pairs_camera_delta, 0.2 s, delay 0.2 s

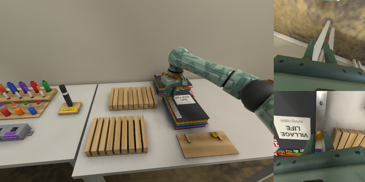R 173 26 627, 0 80 60, -92 24 -32, 24. L -190 487 475, 18 62 77, -97 24 3, 28. Base. Head -12 37. Camera 1337, 0 -80 -61

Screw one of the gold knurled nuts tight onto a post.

R: position x=+1 y=+1 z=-1 rotation rx=-0.2 ry=+38.2 rz=+29.1 grip=-10 | L: position x=+0 y=+0 z=+0 | base forward=+0 left=+0 turn_left=+0.0
